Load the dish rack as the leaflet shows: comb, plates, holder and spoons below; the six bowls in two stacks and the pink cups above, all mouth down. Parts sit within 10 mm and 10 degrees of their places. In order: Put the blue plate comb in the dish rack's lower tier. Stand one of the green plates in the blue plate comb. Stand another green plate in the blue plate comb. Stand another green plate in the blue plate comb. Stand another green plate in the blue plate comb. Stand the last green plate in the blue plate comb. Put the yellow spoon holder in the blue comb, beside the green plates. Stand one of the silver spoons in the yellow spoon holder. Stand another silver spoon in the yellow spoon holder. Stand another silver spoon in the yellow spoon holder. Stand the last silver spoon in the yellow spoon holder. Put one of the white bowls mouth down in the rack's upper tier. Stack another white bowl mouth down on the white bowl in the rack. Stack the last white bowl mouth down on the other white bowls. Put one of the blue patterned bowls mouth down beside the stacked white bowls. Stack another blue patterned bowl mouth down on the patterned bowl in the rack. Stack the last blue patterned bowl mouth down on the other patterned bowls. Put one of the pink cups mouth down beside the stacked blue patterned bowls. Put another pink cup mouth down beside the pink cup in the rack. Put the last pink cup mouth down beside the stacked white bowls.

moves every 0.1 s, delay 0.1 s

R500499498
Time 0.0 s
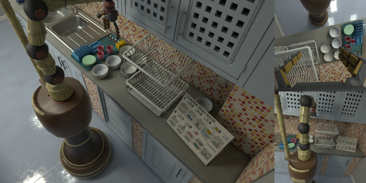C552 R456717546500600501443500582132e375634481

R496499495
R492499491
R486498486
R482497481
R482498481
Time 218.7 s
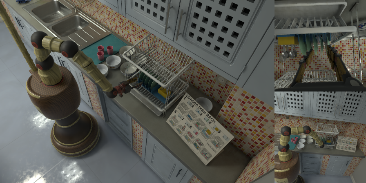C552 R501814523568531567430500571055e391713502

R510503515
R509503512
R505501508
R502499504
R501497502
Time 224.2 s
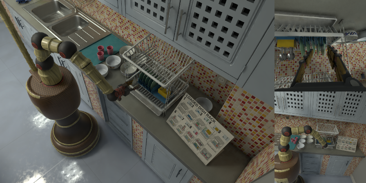C552 R492812514552544573419498559055e388708497

R453502527489501513500
R455503531488501513500
R457504534487502513500
R460504536486502513500
R462504539486502513500
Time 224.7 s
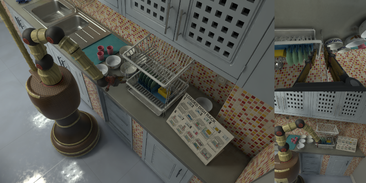C552 R468814527544567559423493564028e371691511

R463504540486503512500
R465503540486503512500
R465503541488503512500
R466503541489504512500
R464504540490505512500
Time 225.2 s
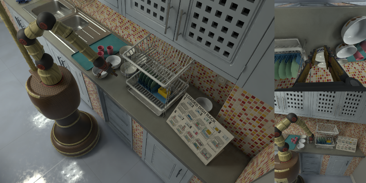C552 R449817548530588538429494570028e360678526

R463503539491506512500
R462503538492507511500
R462503537492507509500
R461503536491507508500
R461503536490507507500
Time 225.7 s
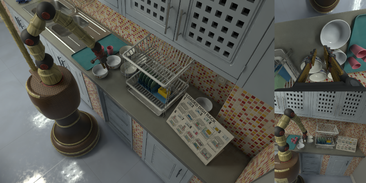C552 R430819569515597519439495579028e359670538

R462504537489507505500
R464504537489506504500
R465503536489506503500
R471502530490505503500
R479502522493504502500
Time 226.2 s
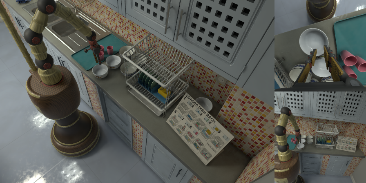C552 R411822589509600497448507585028e356669553

R489500510497503502500
R496499501
hold
R500499498
hold
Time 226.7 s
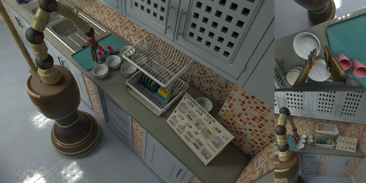C552 R405822595506599489451512587028e356670558

hold
R501499499
R501500498
R501500498
hold
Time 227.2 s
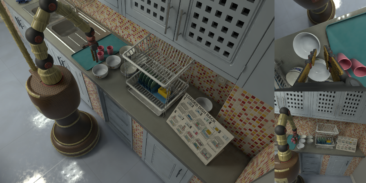C552 R405823595506599490452512587028e356671559

hold
R500504498
R500511498
R501518497e515508513
R502521496
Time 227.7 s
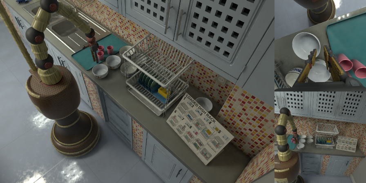C552 R405825595506599490452512587028e358672560

R502520496
R500518496
R500514497
R500514497
R501508498
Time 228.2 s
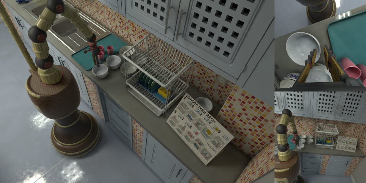C552 R406836594506599490452512587028e365677565

R500502499
hold
R499498498500500500472
hold
hold
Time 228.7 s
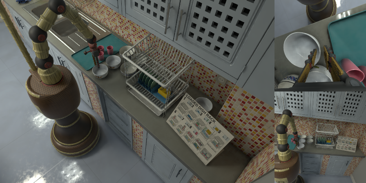C552 R406838593506599490452512587028e366678566

hold
hold
hold
hold
hold
